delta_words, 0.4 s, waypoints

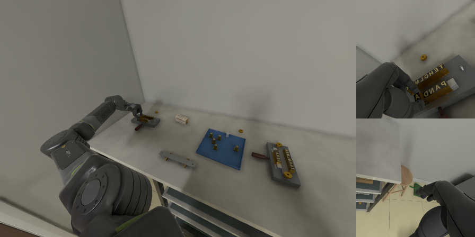R 458 262 -245, 0 100 0, 82 0 57, 96, tips 15 -12 123, 21 106 124, 4 106 125, -13 107 122, -28 104 102. L -299 447 693, 6 99 13, -34 14 -93, 2, tips 15 -34 124, 16 -58 125, 7 -44 63, -10 -42 56, -22 -41 51. Base. Head 56 32. Camera 504, -4 57 82, 100 6 0

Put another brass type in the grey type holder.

R right 0 L left 1 down 5 near 2 tipnear 2 tipleft 1 close 2t501486495i502513495m500500500r500500501l501500501 B500500500
